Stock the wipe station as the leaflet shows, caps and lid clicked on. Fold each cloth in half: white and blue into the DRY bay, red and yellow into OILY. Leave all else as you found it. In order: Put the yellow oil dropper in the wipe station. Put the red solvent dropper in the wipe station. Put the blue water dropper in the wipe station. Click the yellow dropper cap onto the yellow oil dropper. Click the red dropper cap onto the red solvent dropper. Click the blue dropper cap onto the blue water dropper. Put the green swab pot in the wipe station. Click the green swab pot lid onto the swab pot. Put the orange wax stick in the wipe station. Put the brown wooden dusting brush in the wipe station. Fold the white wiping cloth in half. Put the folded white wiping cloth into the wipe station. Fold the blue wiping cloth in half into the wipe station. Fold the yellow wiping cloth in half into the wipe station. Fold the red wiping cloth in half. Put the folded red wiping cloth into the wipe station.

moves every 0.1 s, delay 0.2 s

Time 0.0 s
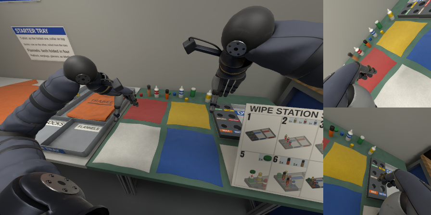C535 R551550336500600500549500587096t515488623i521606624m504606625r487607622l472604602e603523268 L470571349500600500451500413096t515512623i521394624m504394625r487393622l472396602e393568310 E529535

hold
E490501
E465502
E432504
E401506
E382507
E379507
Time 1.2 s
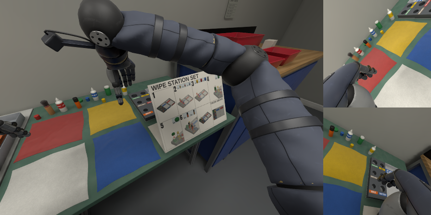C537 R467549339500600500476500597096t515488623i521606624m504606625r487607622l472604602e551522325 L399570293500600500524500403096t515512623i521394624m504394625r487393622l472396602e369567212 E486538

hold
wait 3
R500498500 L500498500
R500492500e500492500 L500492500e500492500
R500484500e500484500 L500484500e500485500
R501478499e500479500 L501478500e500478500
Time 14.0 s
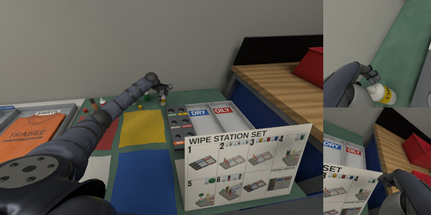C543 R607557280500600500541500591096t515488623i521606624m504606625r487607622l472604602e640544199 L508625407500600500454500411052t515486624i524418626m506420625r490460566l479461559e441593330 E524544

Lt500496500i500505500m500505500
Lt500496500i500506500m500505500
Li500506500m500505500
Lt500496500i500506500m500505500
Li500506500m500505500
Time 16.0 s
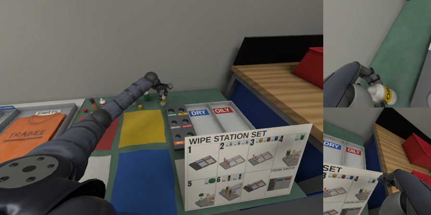C543 R607557280500600500541500591096t515488623i521606624m504606625r487607622l472604602e640544199 L508622407500600500454500411029t515477624i524433625m506434625r491460558l479460553e441592330 E524544

L505471497500501500500
L512471492500502500500
L521480486500503500500r500498499l500499499
L528492480e512497504
L532498478499502501500
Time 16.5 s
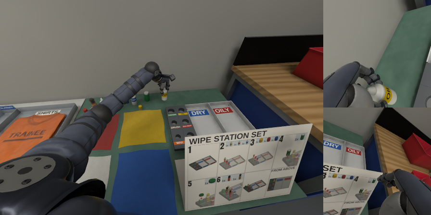C543 R607557280500600500541500591096t515488623i521606624m504606625r487607622l472604602e640544199 L513609404500600500451501413029t515477624i524433625m506434625r490459557l479459551e444588333 E524544

L532499477
L531500478500502500500
L530500478
L527502481500502500500
L523505483
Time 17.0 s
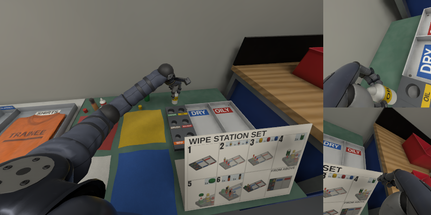C543 R607557280500600500541500591096t515488623i521606624m504606625r487607622l472604602e640544199 L530609392500600500448500415029t515477624i524433625m506434625r490458556l478458550e452589334 E524544

L516510488
L509514493
L504514497
L501511499
L500507500
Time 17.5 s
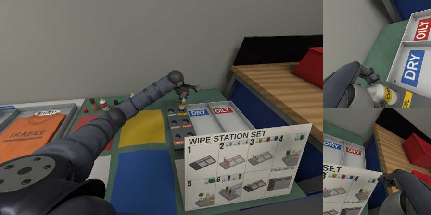C543 R607557280500600500541500591096t515488623i521606624m504606625r487607622l472604602e640544199 L538614386499600500447500415029t515477624i524433625m506434625r490458556l478458550e457592332 E524544

hold
hold
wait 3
L500501500500501499500
L500504500
L499505500
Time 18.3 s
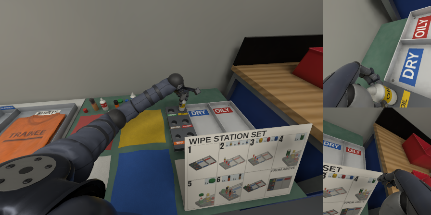C543 R607557280500600500541500591096t515488623i521606624m504606625r487607622l472604602e640544199 L538616386500600500446500416029t515477624i524433625m506434625r490458556l478458550e456593331 E524544

L500505500
L500505500
L500506499
L500506500
L500505500
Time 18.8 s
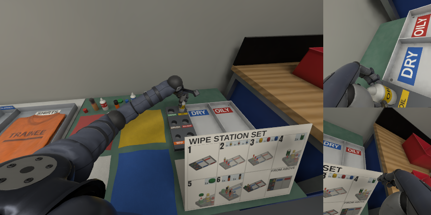C543 R607557280500600500541500591096t515488623i521606624m504606625r487607622l472604602e640544199 L538620386500600500446500416029t515477624i524433625m506434625r490458556l478458550e456595331 E524544

L500505500
L500505500
L500505500
L500505499
L500504499
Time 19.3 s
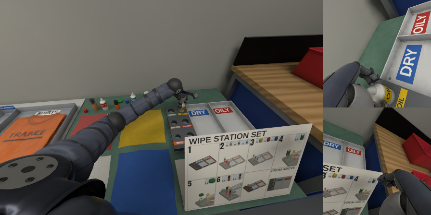C543 R607557280500600500541500591096t515488623i521606624m504606625r487607622l472604602e640544199 L538623386500600500446500416029t515477624i524433625m506434625r490458556l478458550e456596330 E524544

hold
hold
L500500500t502481496i499510498m500509497r500499500
Lt501492498i499504499m500504498
Lt500501500i500499500m500499500r500501500
Lt500502500i500498500m500498500r500501500
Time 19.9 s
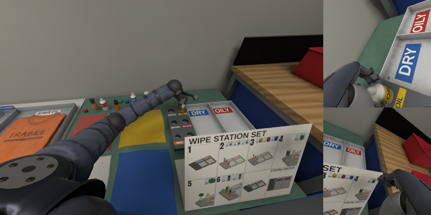C543 R607557280500600500541500591096t515488623i521606624m504606625r487607622l472604602e640544199 L538624386500600500446500416029t516477624i524433626m506434625r490457556l478458550e456596330 E524544

Lt500503500i500497500m500497500
Lt500503500i500496500m500496500
Lt500509500i500490500m500489500r500501502l500500502
Li500489500m500488500r500501506l500501503
Lt499506500r500501506l501502506
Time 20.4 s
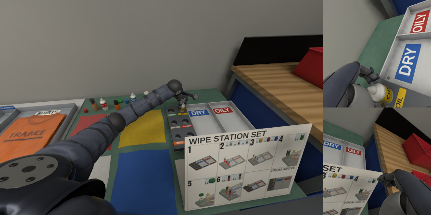C543 R607557280500600500541500591096t515488623i521606624m504606625r487607622l472604602e640544199 L538624386500600500446500416037t516481624i524429626m506429625r490458556l478458550e456596330 E524544

Ll500501503
Lr500500502l501502503
Lr500500502l501501503
hold
Lr500500502l500500502
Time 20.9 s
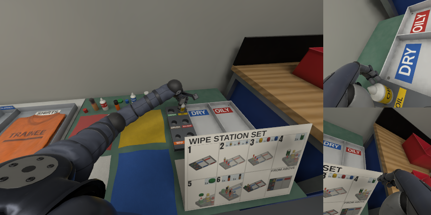C543 R607557280500600500541500591096t515488623i521606624m504606625r487607622l472604602e640544199 L538624386500600500446500416055t515488624i524419626m506418625r490459563l479461557e456596330 E524544

Lr500500502l500500502
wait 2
L500494500
L500487500
L500479500
L499473500
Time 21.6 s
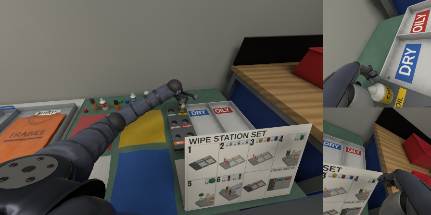C543 R607557280500600500541500591096t515488623i521606624m504606625r487607622l472604602e640544199 L538622386500600500446500416055t515488624i524419626m506418625r490459566l479461560e456595330 E524544

L496467500
L490464501
L476472502500499500500e482487506
L462484503500498500500
L455494504
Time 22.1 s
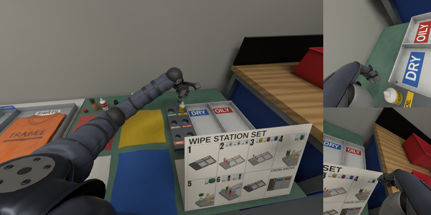C543 R607557280500600500541500591096t515488623i521606624m504606625r487607622l472604602e640544199 L535606386501600500446501416055t515488624i524419626m506418625r490459566l479461560e453589334 E524544

L453499504499498500500
L453500503
L454500503500498500500
L453500504500498500500
L453500504500498501500
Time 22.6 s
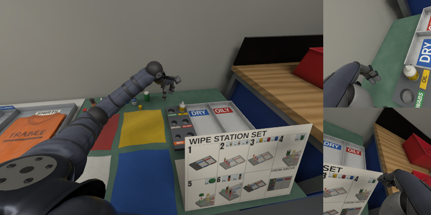C543 R607557280500600500541500591096t515488623i521606624m504606625r487607622l472604602e640544199 L510603388501600500449500414055t515488624i524419626m506418625r490459566l479461560e432589329 E524544

L453500504500498501500
L453500504499498500500
L454500503
L454500503500498500500
L453500504
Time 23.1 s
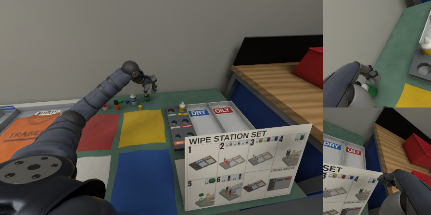C543 R607557280500600500541500591096t515488623i521606624m504606625r487607622l472604602e640544199 L484603390500600500453500412055t515488624i524419626m506418625r490459566l479461560e413586321 E524544

L453500504500498500500
L453500504500498500500
L453500504500498500500e473480481
L453500503500498500500
L453500503500498500500
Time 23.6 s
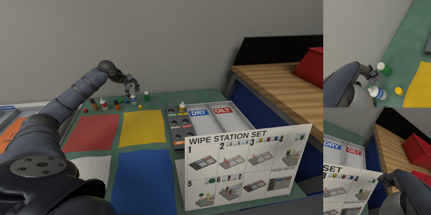C543 R607557280500600500541500591096t515488623i521606624m504606625r487607622l472604602e640544199 L458603392501600500456501410055t515488624i524419626m506418625r490459566l479461560e397578311 E524544

L454500503500498500500
L453500504500498501500
L453500504500498501500
L454500504499498500500
L454503503499498500500
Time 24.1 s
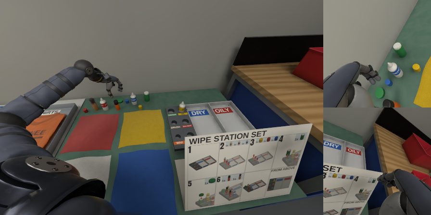C543 R607557280500600500541500591096t515488623i521606624m504606625r487607622l472604602e640544199 L432603394500600500459500409055t515488624i524419626m506418625r490459566l479461560e386564301 E524544

L457507503500498500500
L469517502
L482527501
L492532501
L498530501
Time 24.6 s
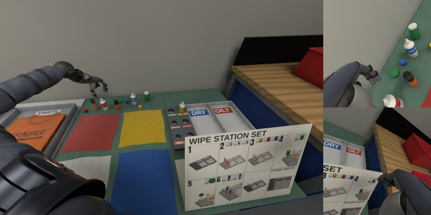C543 R607557280500600500541500591096t515488623i521606624m504606625r487607622l472604602e640544199 L411609396500600500461500408055t515488624i524419626m506418625r490459566l479461560e383553298 E524544

L500525500
L500520499
L500515499
L500511500
L500505501
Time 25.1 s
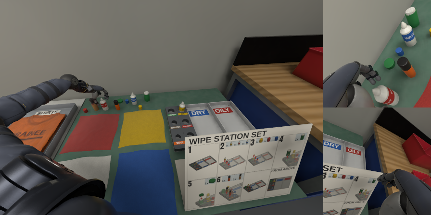C543 R607557280500600500541500591096t515488623i521606624m504606625r487607622l472604602e640544199 L410623396500600500461500408055t515488624i524419626m506418625r490459566l479461560e384562298 E524544

hold
hold
hold
Lt500495500i500505500m500505500
hold
Lt500495500i500505500m500505500
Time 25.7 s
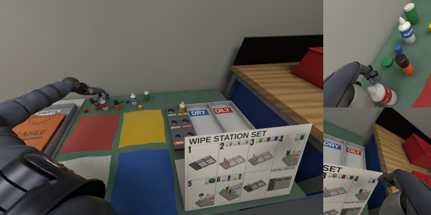C543 R607557280500600500541500591096t515488623i521606624m504606625r487607622l472604602e640544199 L410625396500600500461500408055t515488624i524419626m506418625r490459566l479461560e384564298 E524544

Lt500496500i500506500m500505500
Lt500496500i500506500m500505500
Lt500496500i500506500m500505500
Lt500496500i500506500m500505500
Lt500496500i500506500m500505500
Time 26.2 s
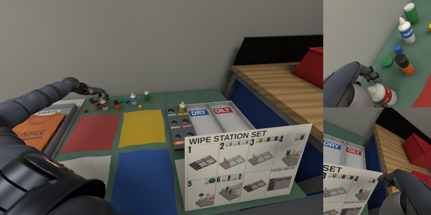C543 R607557280500600500541500591096t515488623i521606624m504606625r487607622l472604602e640544199 L410625396500600500461500408039t515481625i524428626m506427625r490459566l479461560e384564298 E524544

Lt500495500i500506500m500505500
Lt500500499i500501500m500505500
Lm500505500
Lt500494499i499505499m500502499
Lt501485498i499509498m500504498r500500498l500499498
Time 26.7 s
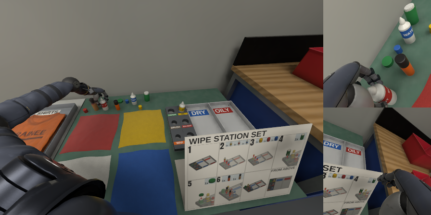C543 R607557280500600500541500591096t515488623i521606624m504606625r487607622l472604602e640544199 L410625396500600500461500408032t515479625i524432626m506433626r490459566l479461560e384564298 E524544

Lt501481497i499510498m500505498r500500497l501500497
Lm500505498
Lr500500497l501500497
Lt502484496i498510497m500506497r500500497
Ll500500498
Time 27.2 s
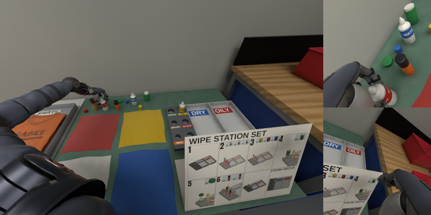C543 R607557280500600500541500591096t515488623i521606624m504606625r487607622l472604602e640544199 L410625396500600500461500408029t514477624i525433626m506434625r490459563l479461557e384564298 E524544

Lr500500497l500500498
hold
Lt503483496m499506498r499499497l500499498e500505498
L501500500l500499498e501514496
Le503522496
Lt503482496r500499498l500499499e504523496
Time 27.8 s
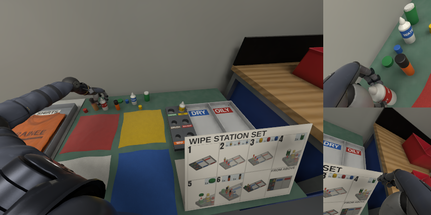C543 R607557280500600500541500591096t515488623i521606624m504606625r487607622l472604602e640543199 L410625396500600500461500408029t514478624i524433626m506434625r490459558l479460553e385566297 E524544

Lt503481496i498511497m500507498l500499499e506525497
Lr500499499e508527498
Lt502480495i498512496r500499499l500499499e510528499
L500498500t502478494i498513496m500508497e508521500
L500492500e503507500
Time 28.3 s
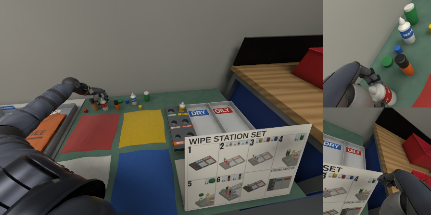C543 R607557280500600500541500591096t515488623i521606624m504606625r487607622l472604602e640544199 L410625396500600500461500408029t515477624i524433626m506434625r490458556l478459551e388581296 E524544

L501485498500499500500
L502478495
L505475488
L510475480500502500500
L515478472500503500500
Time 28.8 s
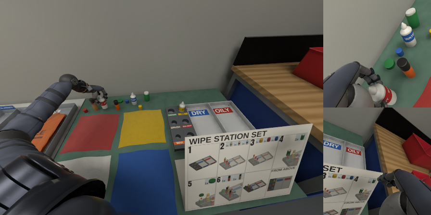C543 R607557280500600500541500591096t515488623i521606624m504606625r487607622l472604602e640544199 L410618394500600500462500407028t515477624i524433626m506434625r490457556l478458551e387580295 E524544

L521481469500503500500
L528484472500503500500
L536489479499504500500
L543495486499504500500
L545498491499504500500
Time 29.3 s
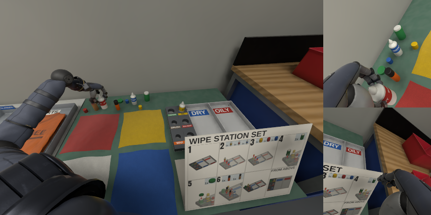C543 R607557280500600500541500591096t515488623i521606624m504606625r487607622l472604602e640544199 L420608381500600501458501409028t515477624i524433626m506434625r490457556l478458551e385583288 E524544

L545500493500504500500
L546499494500503499500
L546499494500503499500
L545499495500503499500e509493521
L545500495500503499500e517512523
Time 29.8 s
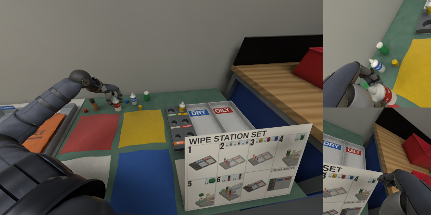C543 R607557280500600500541500591096t515488623i521606624m504606625r487607622l472604602e640544199 L447606375499600500452500412028t515477624i524433626m506434625r490457556l478458551e386574295 E524544

L546500495500503499500e523523524
L546500494500504500500e528527524
L546499494500504500500
L546499494500503499500
L546499494501503499500
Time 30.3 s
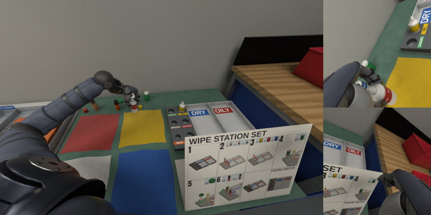C543 R607557280500600500541500591096t515488623i521606624m504606625r487607622l472604602e640544199 L472607372500600500446500416028t515477624i524433626m506434625r490457556l478458551e399586309 E524544

L545500494501503500500
L545500494500503500500
L545500494500503500500
L545500494500503500500
L545499493500504499500
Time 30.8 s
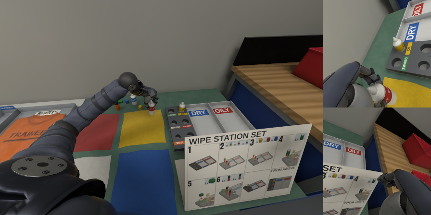C543 R607557280500600500541500591096t515488623i521606624m504606625r487607622l472604602e640544199 L497607369500600500441500419028t515477624i524433626m506434625r490457556l478458551e419594320 E524544

L545499494500503499500
L545500494500503500500
L544500494500503500500
L542500494501503500500
L538500494501503500500
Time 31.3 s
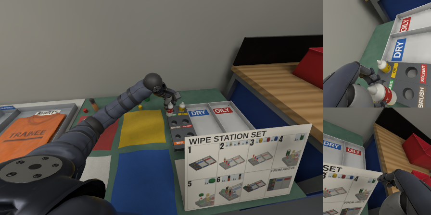C543 R607557280500600500541500591096t515488623i521606624m504606625r487607622l472604602e640544199 L522607366500600500437500423028t515477624i524433626m506434625r490457556l478458551e441597327 E524544

L533503495500503499500
L526510497500502499500
L517516498
L508517498
L503516499
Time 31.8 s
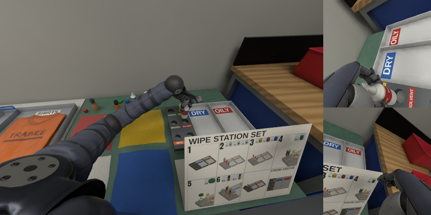C543 R607557280500600500541500591096t515488623i521606624m504606625r487607622l472604602e640544199 L540610363500600500433500426028t515477624i524433626m506434625r490457556l478458551e454599328 E524544

L501513500
L500508500
L499503500
hold
hold
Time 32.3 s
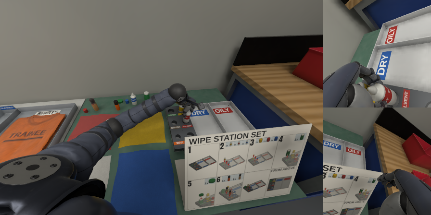C543 R607557280500600500541500591096t515488623i521606624m504606625r487607622l472604602e640544199 L542617363500600500433500426028t515477624i524433626m506434625r490457556l478458551e454601326 E524544

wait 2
L500500499
L500501498
L499503498500501500500
L499504499
L500505499
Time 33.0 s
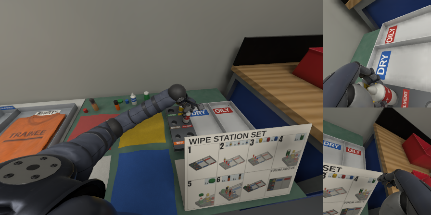C543 R607557280500600500541500591096t515488623i521606624m504606625r487607622l472604602e640544199 L542617363500600500433501426028t515477624i524433626m506434625r490457556l478458551e453602326 E524544

L500506500
L500506500
L500505500
L500505500
L500505500
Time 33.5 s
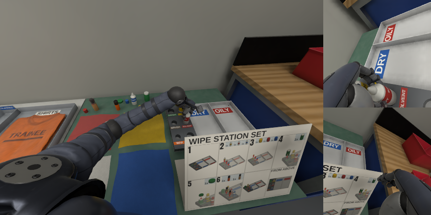C543 R607557280500600500541500591096t515488623i521606624m504606625r487607622l472604602e640544199 L542620363500600500432500426028t515477624i524433626m506434625r490457556l478458551e453603325 E524544

L500505500
L500505500
L499505500
L499506500
L500505499
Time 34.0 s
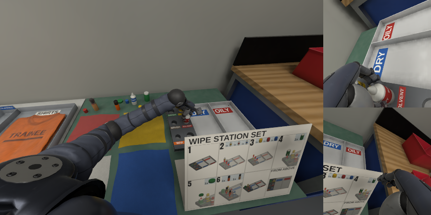C543 R607557280500600500541500591096t515488623i521606624m504606625r487607622l472604602e640544199 L542623363500600500432501426028t515477624i524433626m506434625r490457556l478458551e452604324 E524544

L500502499
hold
hold
Lt501488497i499507498m500504498
Lt500499500i500501500m500501500
